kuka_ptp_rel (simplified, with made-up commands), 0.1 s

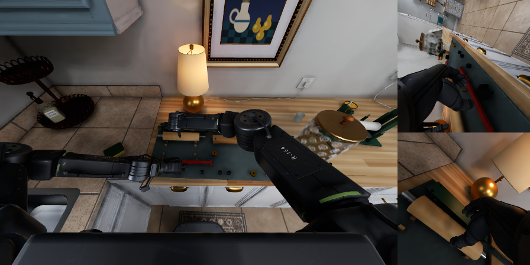R joints 75 -6 -107 59 45 -61 87, 588 102 89, 0 0 -100, 100 -2 0, 59, tips 13 4 105, 18 75 105, 3 75 106, -11 76 102, -23 77 91. L joints 70 56 -118 126 10 -26 12, 381 103 77, 50 -2 -87, 3 100 0, 38, tips 13 -14 105, 20 -65 105, 5 -65 105, -9 -34 56, -18 -33 50. Torso joints 909. Base. Head 0 52. Camera 130 2 662, 61 0 -79, 0 -100 0

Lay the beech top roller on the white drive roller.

R: PTP_REL {A1 0.01, A2 0.03, A3 0.01, A4 0.05, A5 -0.02, A6 -0.01, A7 0.02}
R: GRIP(58.6)
L: GRIP(37.8)
